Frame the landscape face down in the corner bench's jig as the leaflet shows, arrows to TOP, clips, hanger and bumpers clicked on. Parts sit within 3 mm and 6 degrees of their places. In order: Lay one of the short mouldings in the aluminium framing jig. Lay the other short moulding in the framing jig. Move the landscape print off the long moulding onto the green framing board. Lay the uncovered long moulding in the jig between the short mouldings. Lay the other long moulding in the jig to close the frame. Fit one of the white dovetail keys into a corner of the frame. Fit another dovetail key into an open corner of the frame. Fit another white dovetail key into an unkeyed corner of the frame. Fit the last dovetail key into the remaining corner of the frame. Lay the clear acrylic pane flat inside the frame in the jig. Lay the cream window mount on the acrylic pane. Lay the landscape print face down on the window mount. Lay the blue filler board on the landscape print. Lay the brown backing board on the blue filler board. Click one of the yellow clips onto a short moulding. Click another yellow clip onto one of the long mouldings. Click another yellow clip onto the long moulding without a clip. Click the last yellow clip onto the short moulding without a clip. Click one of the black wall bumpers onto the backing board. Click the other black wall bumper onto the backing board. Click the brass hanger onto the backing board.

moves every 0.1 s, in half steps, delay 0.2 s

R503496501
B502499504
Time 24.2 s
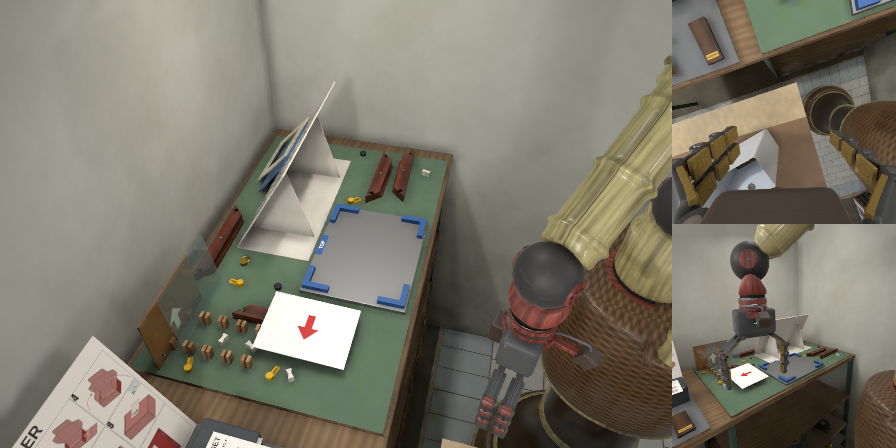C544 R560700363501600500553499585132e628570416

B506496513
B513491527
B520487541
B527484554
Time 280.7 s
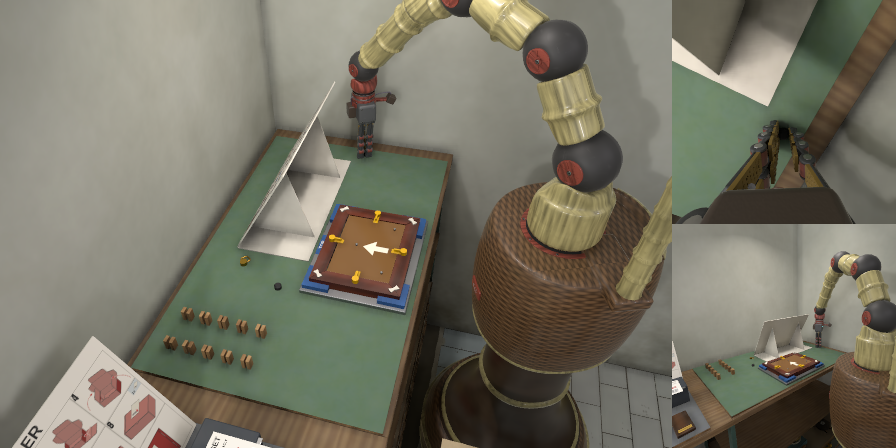C544 R513752594500600500478500597015e563610536

R512460434
R519468401500498500500
R521472384
R522474379
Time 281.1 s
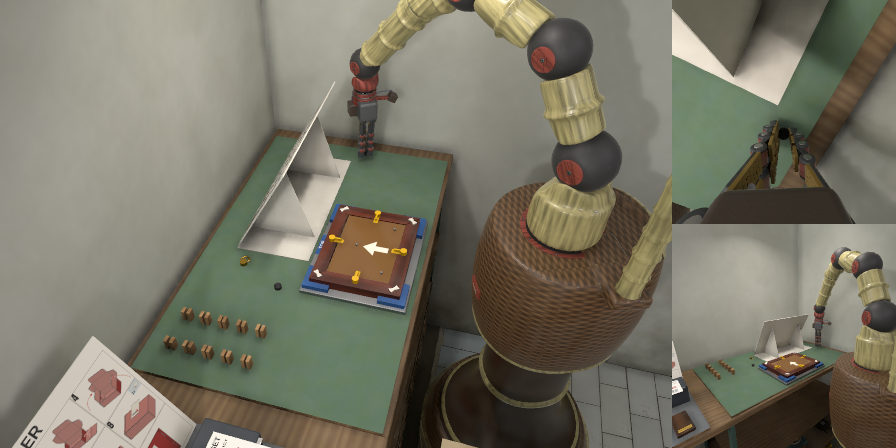C544 R514747586500600500478500597015e566601528

R522474379
R522476379
R522474379
R524474378
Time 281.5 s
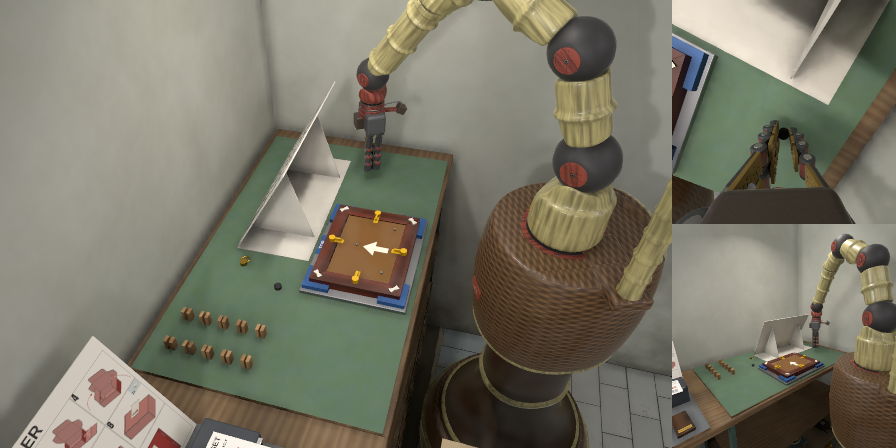C544 R518742562500600501477499597015e570591514

R522472379
R522474379
R522474379
R522474379
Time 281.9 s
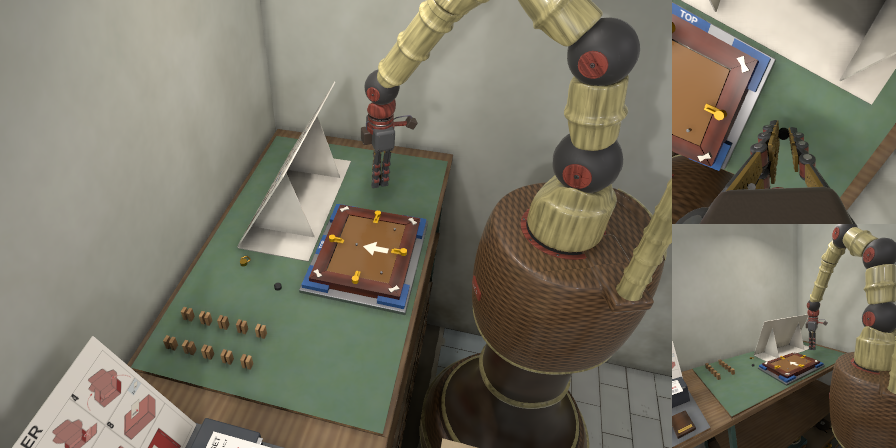C544 R522737538500600501477499597015e576583500

R521474382498498501500
R520478386
R516490409
R511504436496500499500
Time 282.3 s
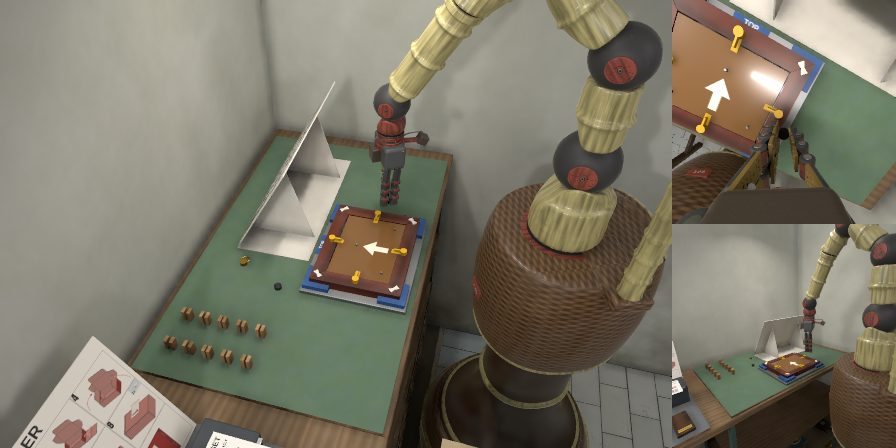C544 R526732514500600502476498597015e583577487

R505518468
R501522491
R501516502
hold
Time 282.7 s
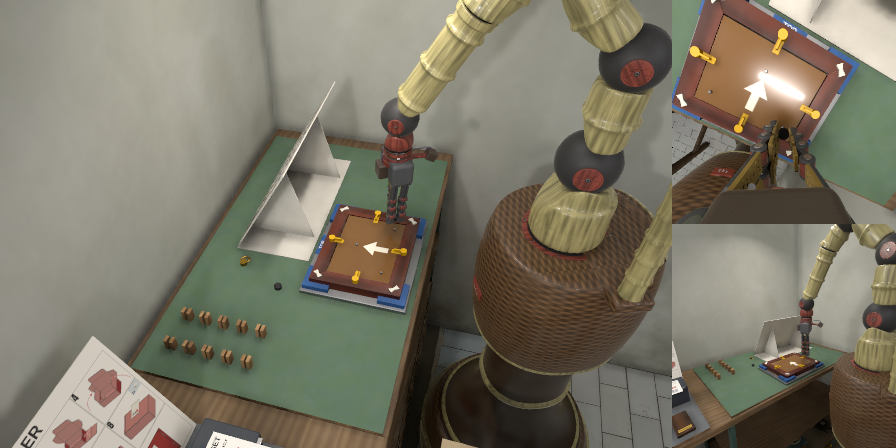C544 R528734503500600500476500597015e582578485

hold
hold
hold
hold
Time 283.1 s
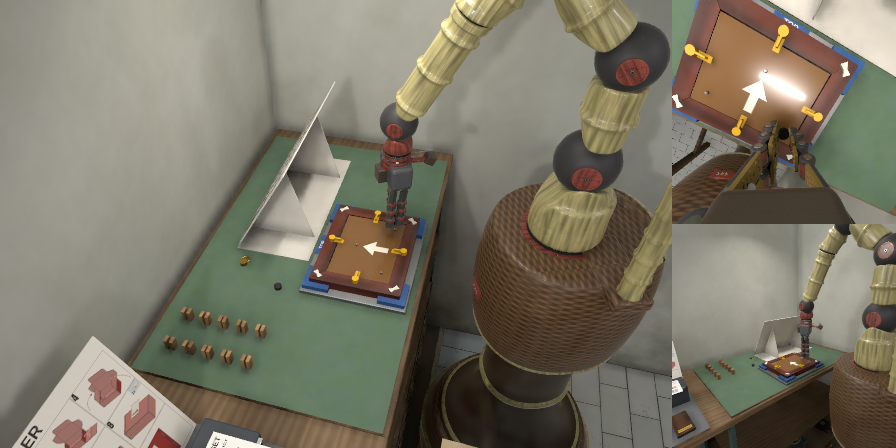C544 R528736503500600500476500597015e582578485

hold
R501498502
hold
hold
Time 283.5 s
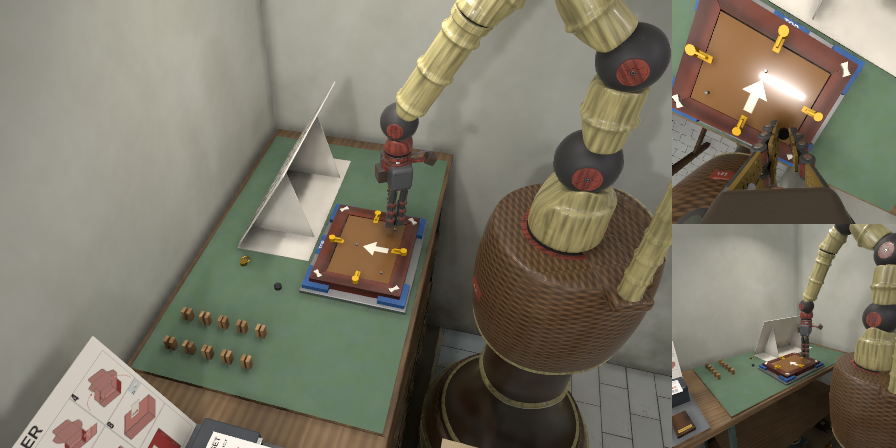C544 R528736503500600500476500597015e582578485

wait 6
R504498501
hold
hold
hold
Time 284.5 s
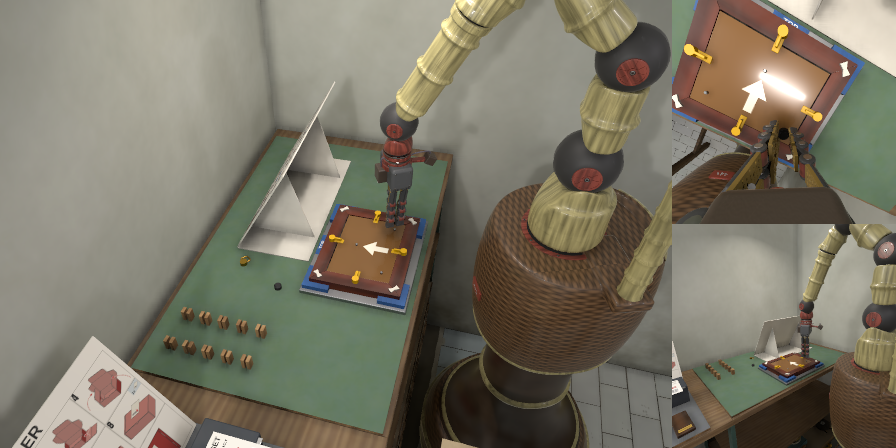C544 R528736503500600500476500597015e582578485

R508504497
R512512498499500498500
R512518498
R506516500
R504512501
